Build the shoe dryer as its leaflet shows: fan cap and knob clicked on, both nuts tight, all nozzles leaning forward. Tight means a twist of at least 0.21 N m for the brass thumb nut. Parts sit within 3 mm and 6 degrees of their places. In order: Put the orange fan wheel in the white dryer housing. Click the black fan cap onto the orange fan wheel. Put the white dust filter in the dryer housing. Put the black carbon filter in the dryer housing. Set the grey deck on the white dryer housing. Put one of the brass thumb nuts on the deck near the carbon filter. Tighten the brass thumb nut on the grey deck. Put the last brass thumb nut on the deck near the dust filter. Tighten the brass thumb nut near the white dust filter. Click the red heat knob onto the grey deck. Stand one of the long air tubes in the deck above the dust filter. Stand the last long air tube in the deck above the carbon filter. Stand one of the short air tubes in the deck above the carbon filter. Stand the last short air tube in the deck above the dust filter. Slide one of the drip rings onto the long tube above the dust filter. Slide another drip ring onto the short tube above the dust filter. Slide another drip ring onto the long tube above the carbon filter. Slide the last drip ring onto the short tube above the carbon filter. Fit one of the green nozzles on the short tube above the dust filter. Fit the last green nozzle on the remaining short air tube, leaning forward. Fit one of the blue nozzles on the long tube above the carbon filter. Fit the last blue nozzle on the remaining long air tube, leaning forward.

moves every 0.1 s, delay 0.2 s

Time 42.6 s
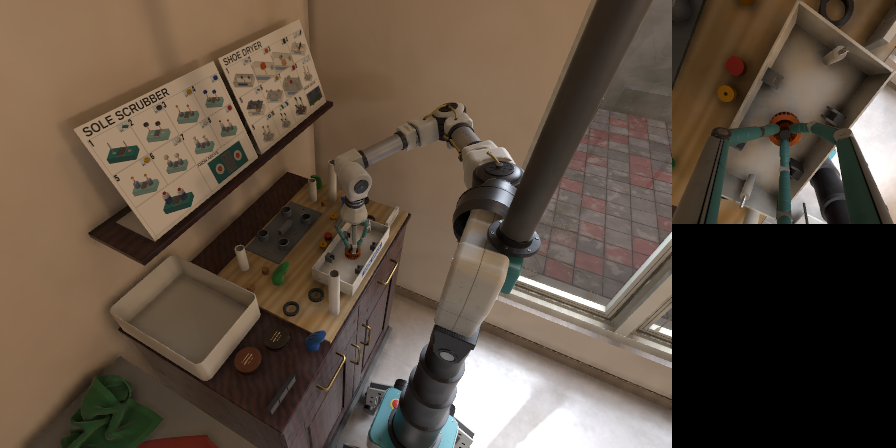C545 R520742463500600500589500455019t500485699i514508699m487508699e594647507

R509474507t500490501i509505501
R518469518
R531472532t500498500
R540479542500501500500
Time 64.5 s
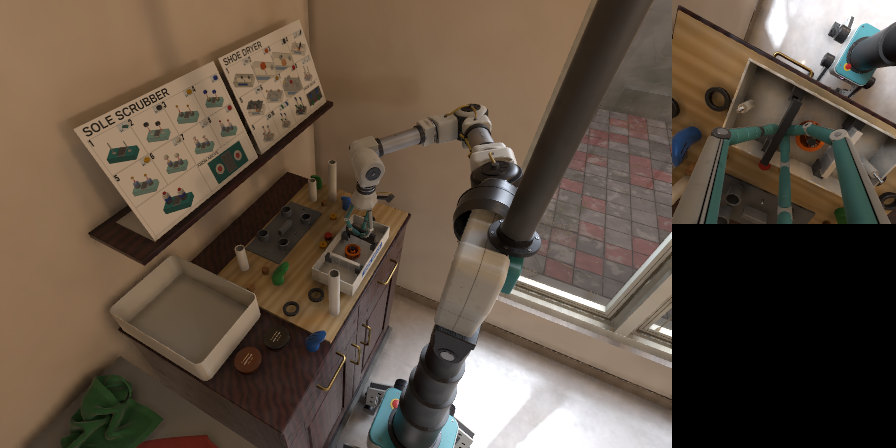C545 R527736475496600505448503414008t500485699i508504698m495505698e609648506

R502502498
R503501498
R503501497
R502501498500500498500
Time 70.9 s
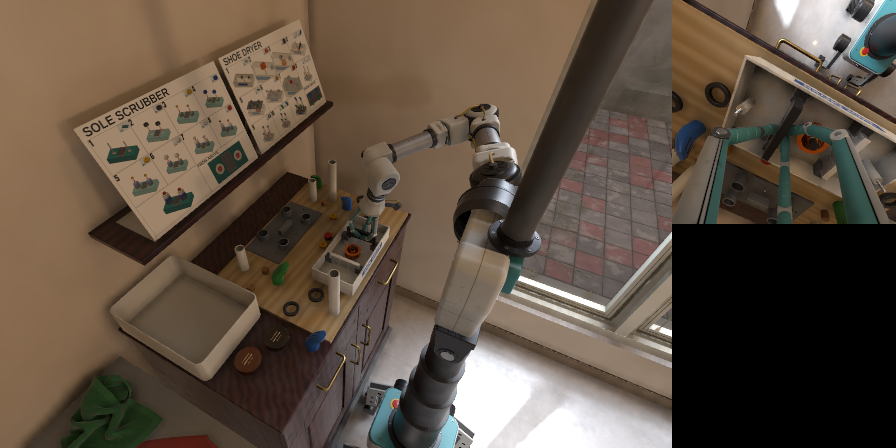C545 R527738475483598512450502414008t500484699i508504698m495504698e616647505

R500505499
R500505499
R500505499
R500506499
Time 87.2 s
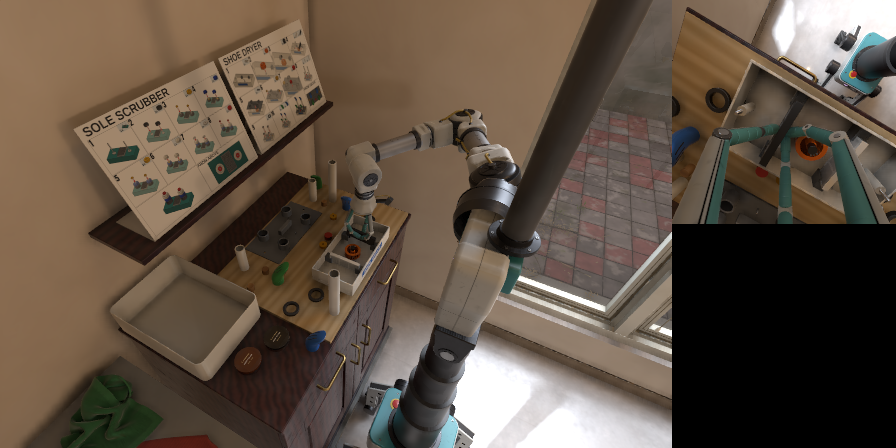C545 R528739475501600509452508412007t500486699i505506698m495505698e606652506

R500505499e501498500
R500506499
R500506498
R500505498
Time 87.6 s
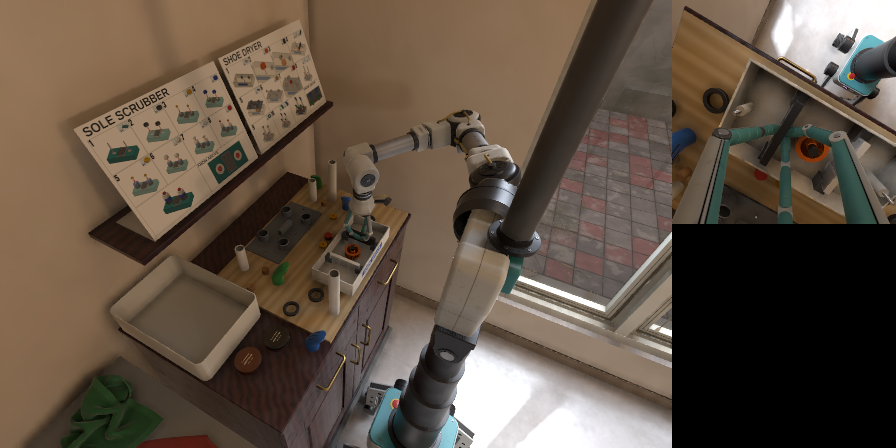C545 R528741475502600508452508412007t500486699i505506698m495505698e605652506

R501505498
R501505498
R501504498
R500502498
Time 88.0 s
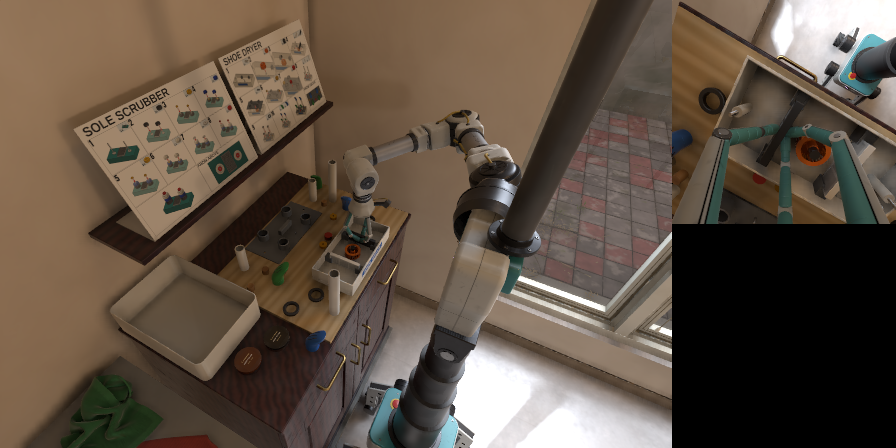C545 R527743475502600508452508412007t500486699i505506698m495505698e604653506

hold
hold
R501501499t500511496i493494496m507493496
R501502499t500504498i501498499m499498499
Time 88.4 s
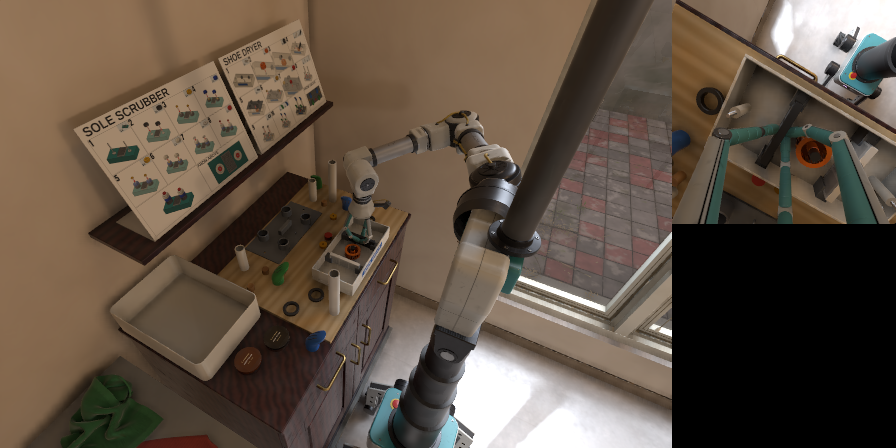C545 R527744475502600508452508412007t500486699i505505698m495505698e604653506

Rt500496500i510503501m489503501
Rt500493500i513505502m487505502
Rt500493501i513505503m487505502
Rt500497500i506503501m494503501
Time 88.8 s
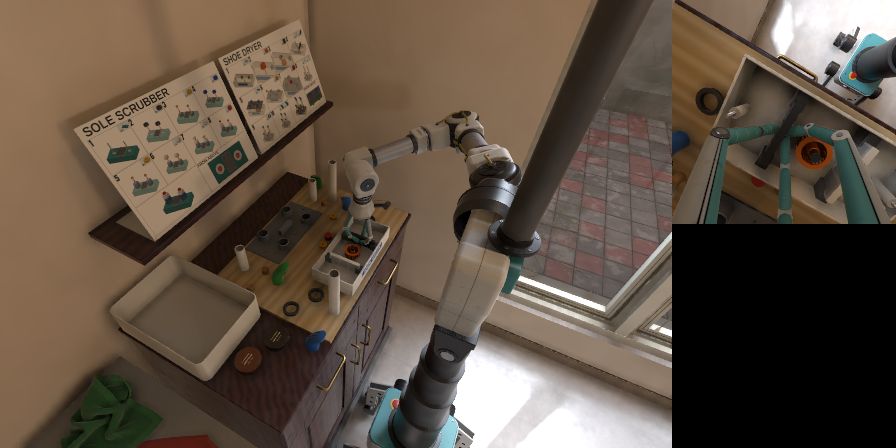C545 R528744475502600508452508412021t500481699i514508698m486508699e604653506

Ri501500500m499501500
R500497498t500497500i502501500m498501500
R500489498t500493500i505503500m495503500
R499480499500499500500i505503500m495503500
R493472501500495500500
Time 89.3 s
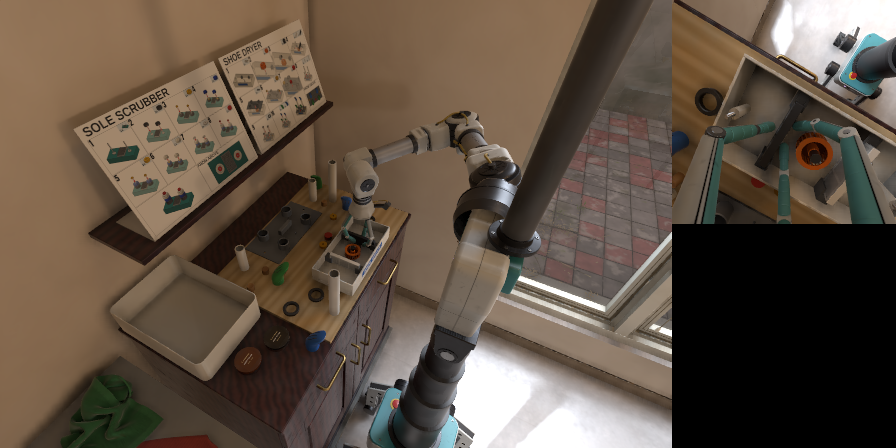C545 R528744475502600508452508412034t500476699i520512700m480512699e604653506

R485469503500489500500
R471475507500481501500
R461485511500474500500
R454493514501470501500
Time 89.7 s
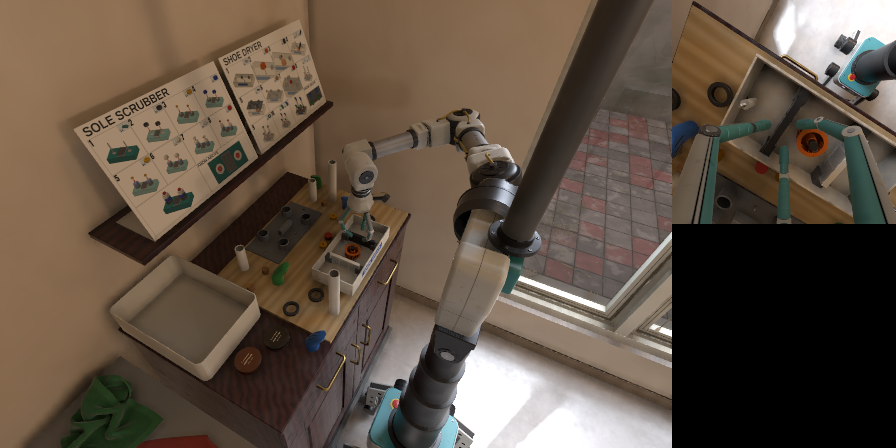C545 R525736476502600508458508410044t500471699i524514699m476514699e604651507

R453496514501469501500e470502499
R453498513501468501500e471500499
R454499513501468501500
R453501513502468502500
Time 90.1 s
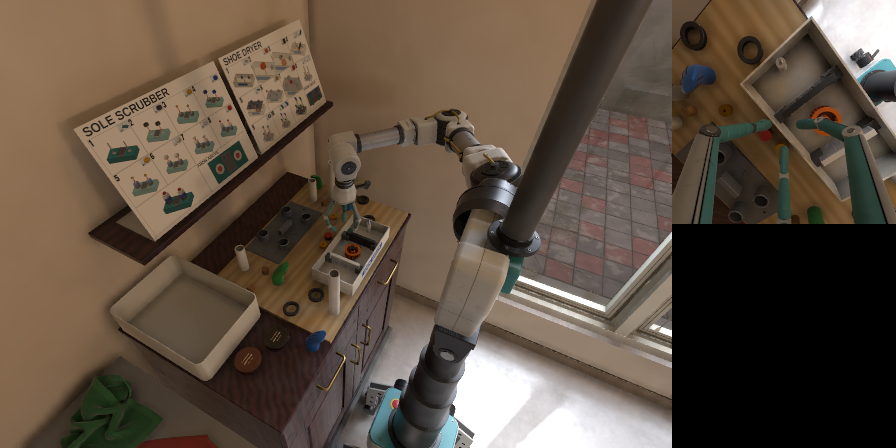C545 R507732482498600508496508400044t500471699i524514699m476514699e590652506

R453502514503468502500
R453503514503468502500
R454503513503468502500
R454504513503468502500
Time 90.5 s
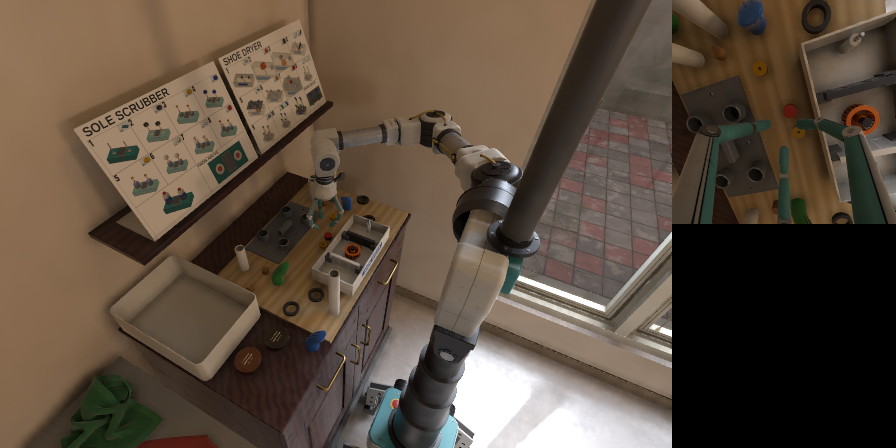C545 R490733487494599508535510407044t500471699i524514699m476514699e578653504

R454504513504469502500
R457505513504471502500
R460505511504473502500
R467506509504477502500
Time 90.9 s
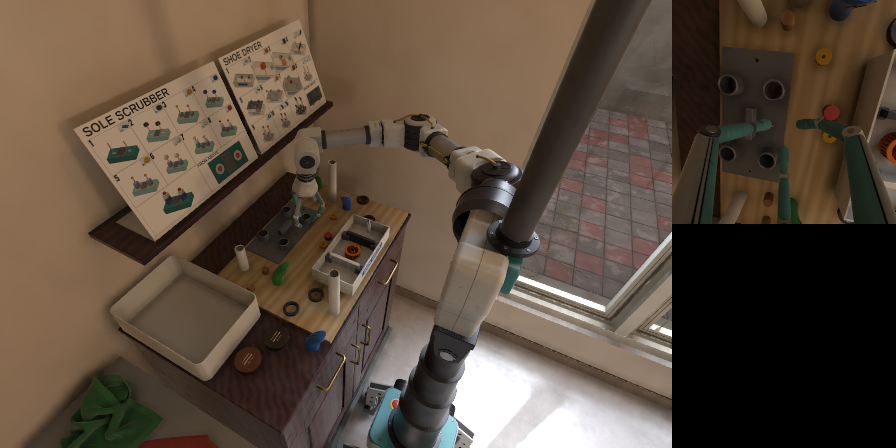C545 R472735492489599507568513428044t500471699i524514699m476514699e566655501

R474506507504481502500
R484508504503488502500
R492509502
R498507499501498501500
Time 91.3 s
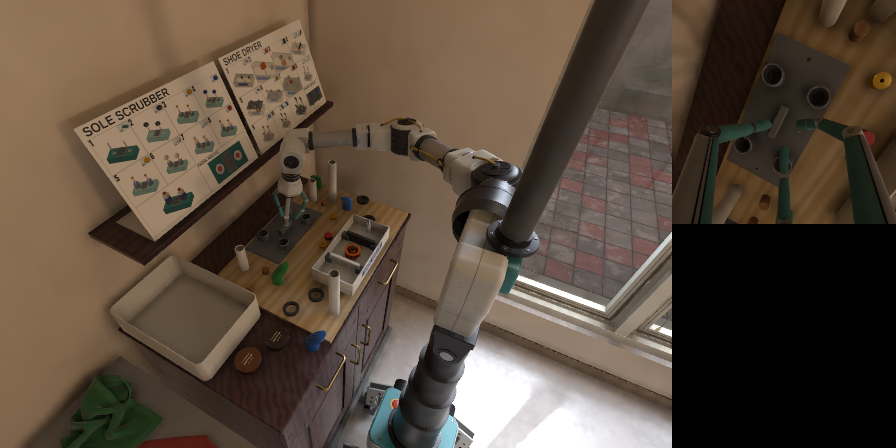C545 R461738496486599508584516448044t500471699i524514699m476514699e560656498

R500503499
hold
R501499499500500500500
hold
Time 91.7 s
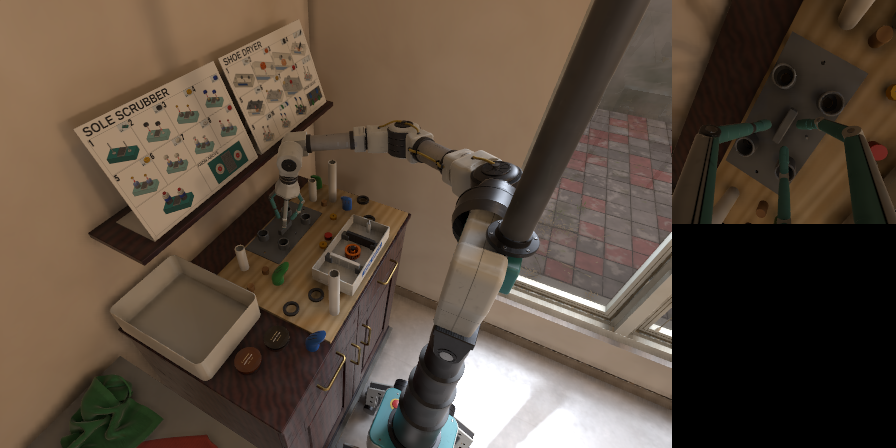C545 R459740497485598508587518453044t500471699i524514699m476514699e558657497

hold
R501506498
R501513498
R502518499
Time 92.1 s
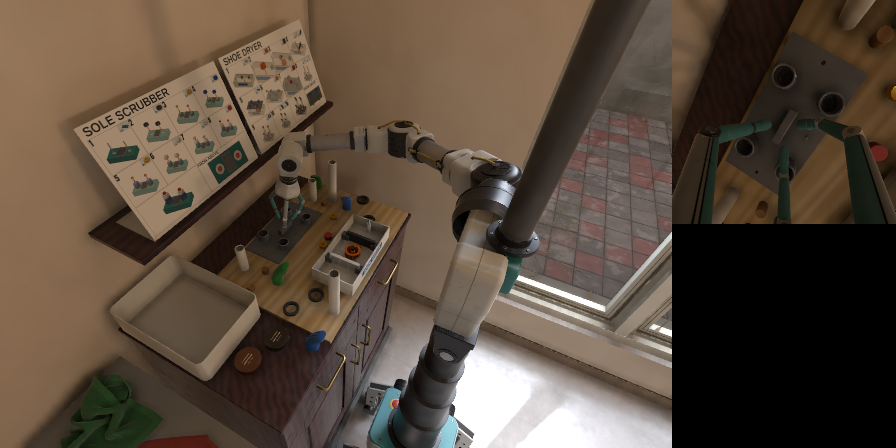C545 R459741497485598508587517453044t500471699i524514699m476514699e558657497

R501517499t500502500i498499500m502498500
R501513498t500504500i496498500m504497500
R501510498t500504500i496498500
Rt500504500i496498500m504498500
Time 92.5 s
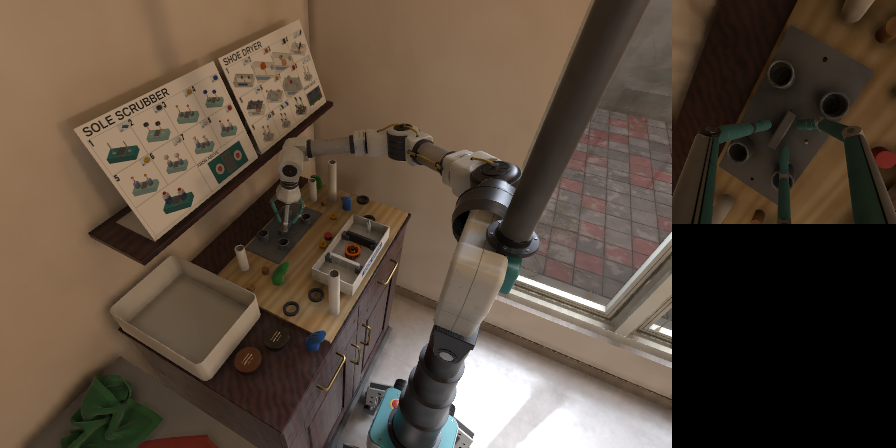C545 R459746497485598508587517453043t500472699i524514699m476514699e558659497

Rt500504500i496497500m504498500
R500499498t500504500i496497500m504498500
Rt500504500i496498500m504498500
Rt500504500i496498500m504498500
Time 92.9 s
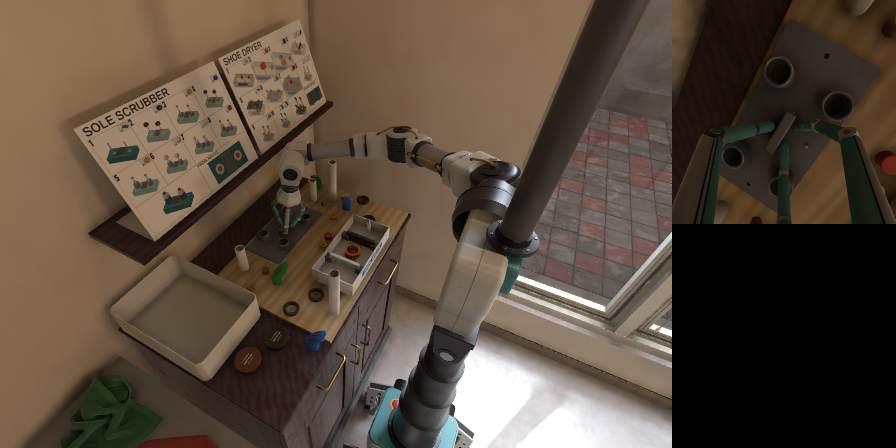C545 R459749497485598508587517453031t500478699i519511699m481510699e558661496

Rt500500501i496498500m504498500
Rt500499500i496498500m504498500
Ri496497500m504497500
Ri496497500m504497500
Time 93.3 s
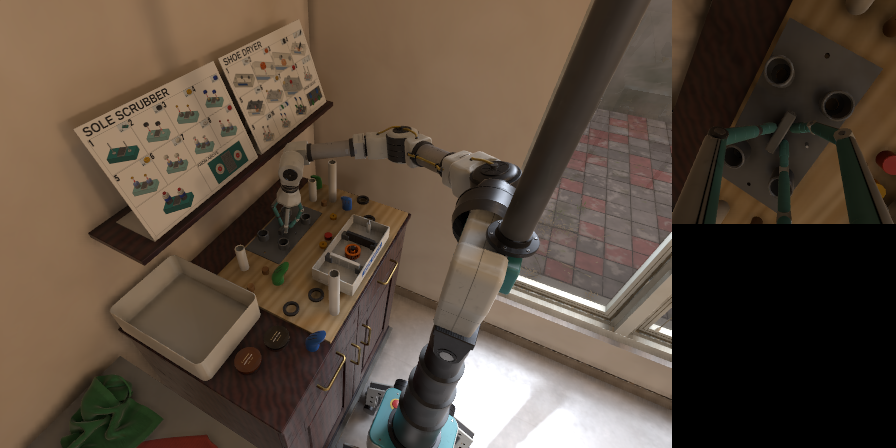C545 R459749497485598508587517453022t500481700i514508700m486508700e558661496

Ri495497500m505497500
Rt500508498i491494496m509494496
Rt500515496i483489492m517489492
Rt500520493i479486488m521486488
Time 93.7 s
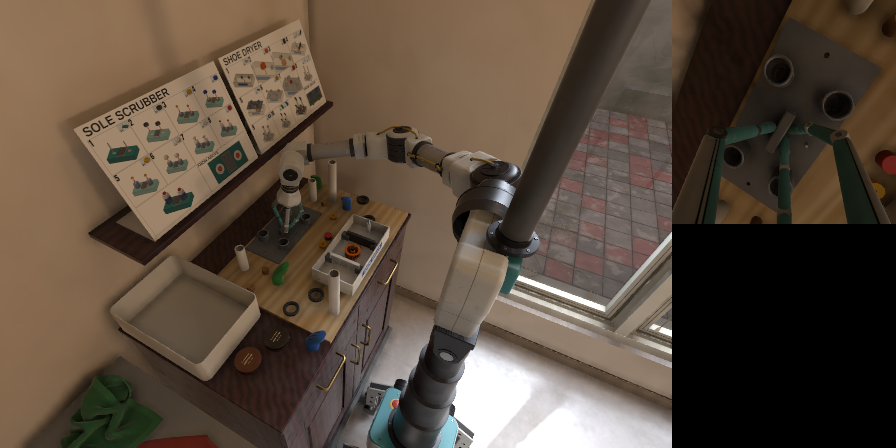C545 R459749496485598508587517453016t500479699i509507700m491507700e558661496

Rm518486490
Rt500520493i481486490m519486490
R500498499500500500500
hold
R501494498
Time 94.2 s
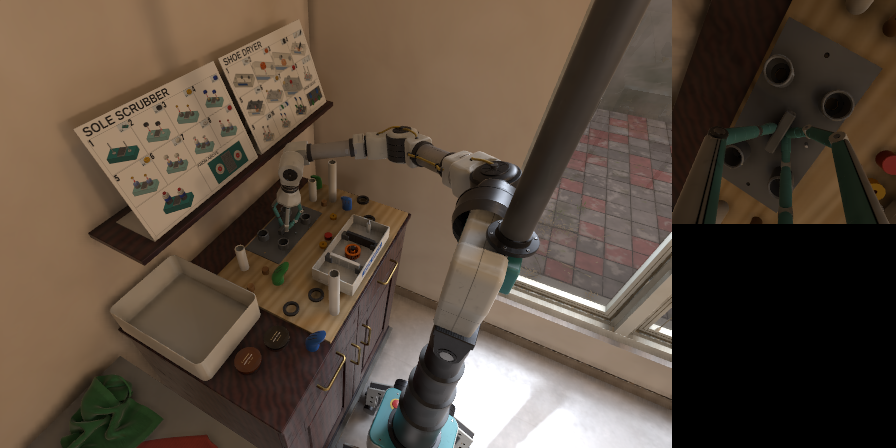C545 R459750497485599508587517453009t500482699i504506697m496506697e558661496

R502487498
R507477495500500500500
R517469490
R530466483499500498500e523483513
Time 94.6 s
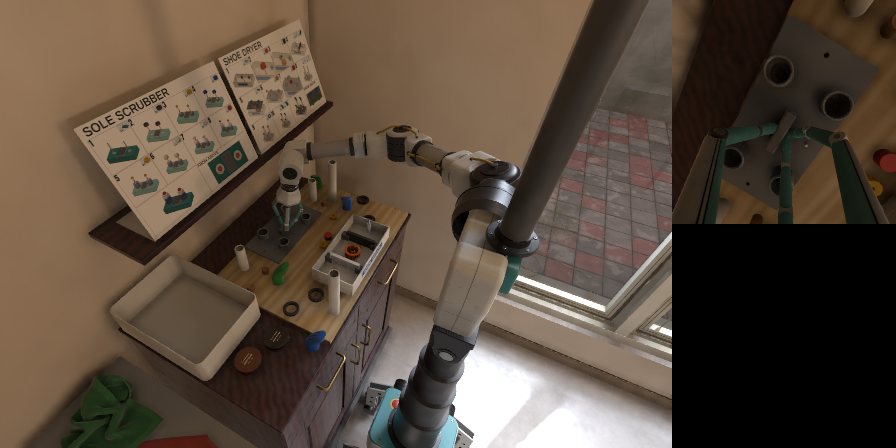C545 R459747497485599508587517453009t500482699i504506697m496506697e558660496

R542465476498500497500
R550468471498500496500
R555472468498500496500
R557475467498500496500
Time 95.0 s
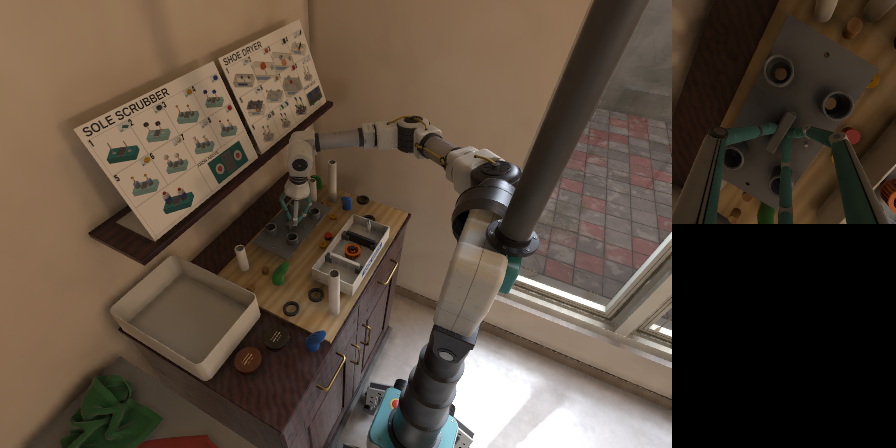C545 R473735489487599507587514453009t500482699i504506697m496506697e569653502

R558478467498500495500
R559481467498500495500
R559483466498500496500
R558487467498500497500
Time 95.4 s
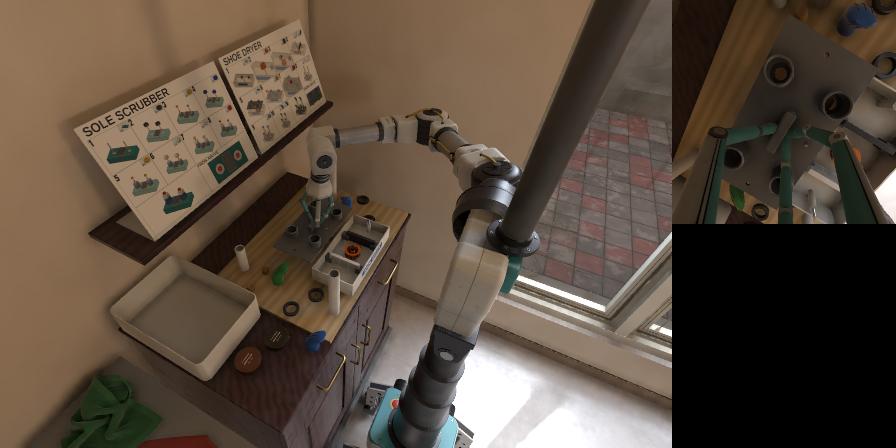C545 R491728479491599505587510453009t500482699i504506697m496506697e580651505

R555490468498500497500e535491503
R548495472
R539499477
R528504483499500498500
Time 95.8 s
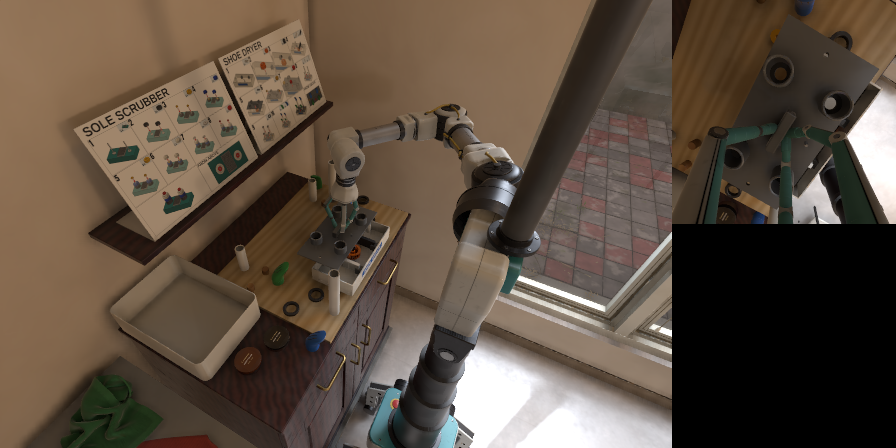C545 R514724467494600503588507452009t500482699i504506697m496506697e595647507

R516507490
R507507495
R502504497
hold
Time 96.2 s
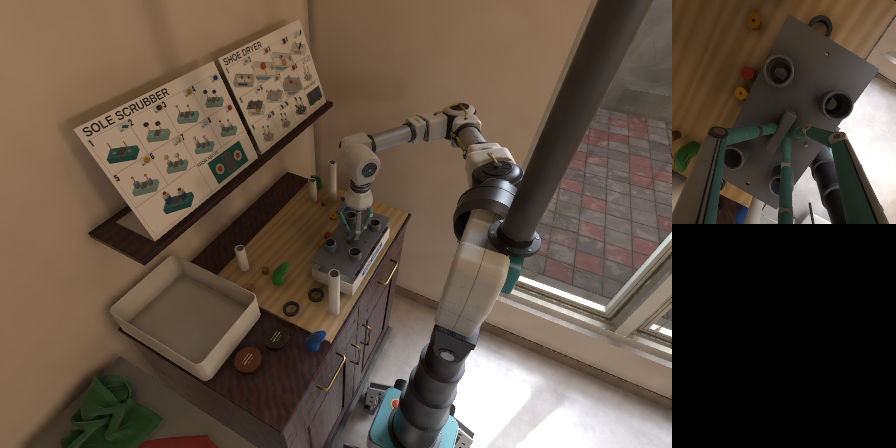C545 R522726463496600502588505452009t500482699i504506697m496506697e600647507

hold
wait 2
R501500498501500501500
R501502497502500502500
R501504497502500503500
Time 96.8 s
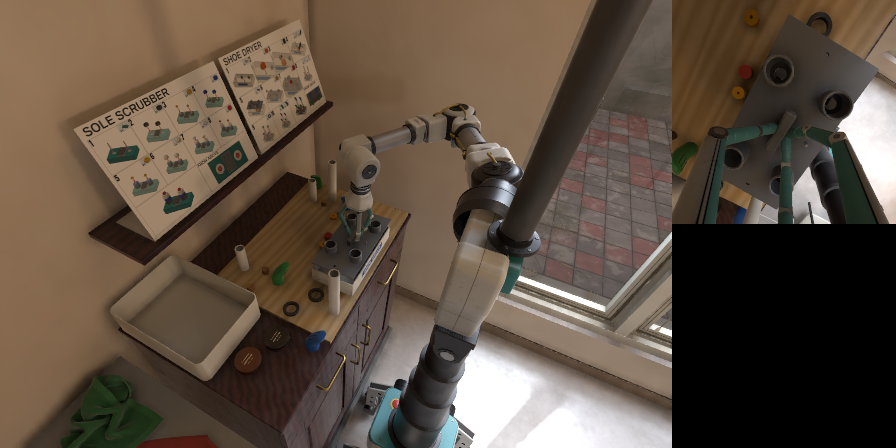C545 R522727463496600502588505452009t500482699i504506697m496506697e600648507

R501504498502500503500
R501505498
R501505499
R500505498
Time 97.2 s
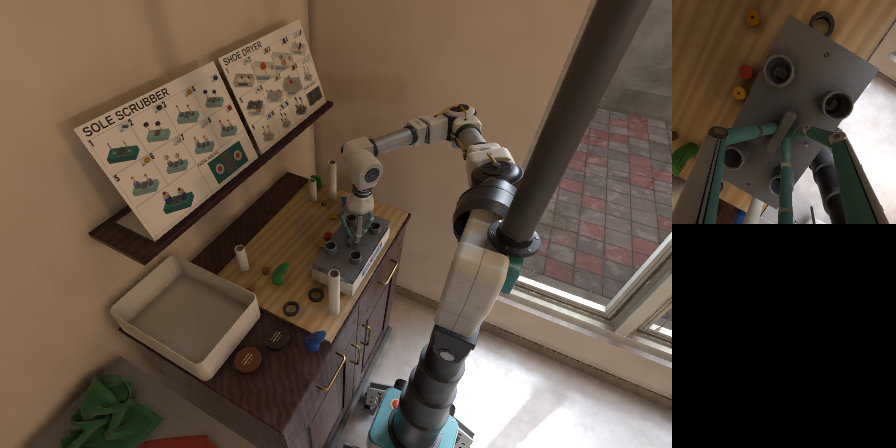C545 R522729463493600504588508453009t500482699i504506697m496506697e601648507

R500504498
R500504498
R501505499
R501505499
